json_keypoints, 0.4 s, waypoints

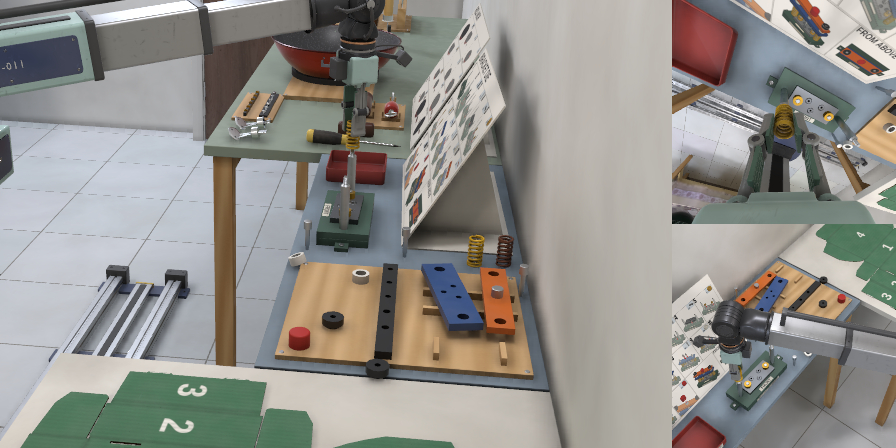R 742 349 965, 0 0 -100, 49 -87 0, 24. Camera 813 -1337 1487, -5 92 -39, 100 7 4
{"arm": {"points": [742.0, 348.8, 1084.8, 731.2, 367.9, 964.9, 752.5, 329.9, 964.8]}}

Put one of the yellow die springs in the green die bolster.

{"arm": {"points": [741.7, 348.1, 1042.4, 733.4, 363.6, 922.5, 750.2, 334.1, 922.3]}}
